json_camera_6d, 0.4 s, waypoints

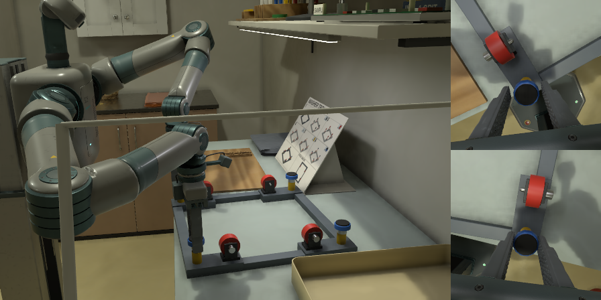R -71 223 1050, 4 95 30, 23 28 -93, 40. L -147 119 1408, 2 96 29, -19 29 -94, 54. Base. Camera 594, -3 -96 -29
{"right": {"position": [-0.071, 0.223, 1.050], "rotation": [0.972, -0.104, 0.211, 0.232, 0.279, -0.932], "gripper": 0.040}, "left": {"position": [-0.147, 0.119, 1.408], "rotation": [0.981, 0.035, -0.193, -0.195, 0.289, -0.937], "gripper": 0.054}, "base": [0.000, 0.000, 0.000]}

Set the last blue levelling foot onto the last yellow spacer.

{"right": {"position": [-0.071, 0.227, 1.052], "rotation": [0.907, 0.089, -0.411, -0.419, 0.276, -0.865], "gripper": 0.000}, "left": {"position": [-0.147, 0.119, 1.409], "rotation": [0.980, 0.033, -0.194, -0.196, 0.289, -0.937], "gripper": 0.054}, "base": [0.000, 0.000, 0.000]}
